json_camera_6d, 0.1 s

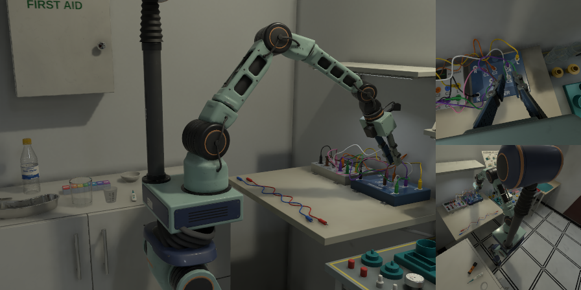R 605 47 1576, 48 79 38, 45 15 -88, 21. Base. Camera 555, 0 -97 -23
{"arm": {"position": [0.605, 0.047, 1.576], "rotation": [0.752, -0.596, 0.281, 0.447, 0.148, -0.882], "gripper": 0.021}, "base": [0.000, 0.000, 0.000]}

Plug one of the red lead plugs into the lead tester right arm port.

{"arm": {"position": [0.556, 0.040, 1.551], "rotation": [0.724, -0.509, 0.466, 0.554, 0.027, -0.832], "gripper": 0.021}, "base": [0.000, 0.000, 0.000]}
